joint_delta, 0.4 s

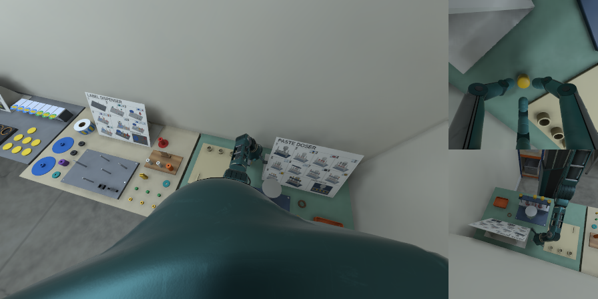R joints 21 26 50 -41 -66 -97, 479 -225 41, 0 0 -100, 0 100 0, 36, tips 0 -26 152, 23 13 152, -22 13 152. Torso joints 833. Base. Camera 95 -8 902, 49 -6 -87, -12 -99 0

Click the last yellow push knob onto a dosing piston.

R500536370467569572501t500500500i499499500m500500500 B500500500
